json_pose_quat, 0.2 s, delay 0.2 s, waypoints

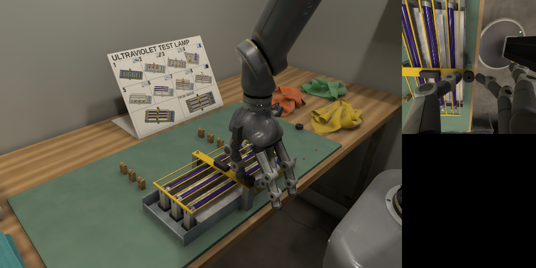R 402 -12 112, -2 1 -100, -100 5 2, 30, tips 0 -29 176, 30 96 176, 0 25 178, -30 96 176. Base. Camera 82 494 565, 60 -63 -50, -72 -69 1
{"arm": {"position": [0.402, -0.012, 0.112], "rotation": [0.007, 0.688, -0.726, -0.011], "gripper": 0.030, "thumb": [0.000, -0.029, 0.176], "index": [0.030, 0.096, 0.176], "middle": [0.000, 0.025, 0.178], "ring": [-0.030, 0.096, 0.176]}, "base": [0.000, 0.000, 0.000]}

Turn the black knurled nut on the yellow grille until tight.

{"arm": {"position": [0.402, -0.012, 0.113], "rotation": [0.010, 0.917, -0.400, -0.007], "gripper": 0.032, "index": [0.030, 0.123, 0.159], "middle": [0.000, 0.026, 0.178], "ring": [-0.030, 0.123, 0.159]}}
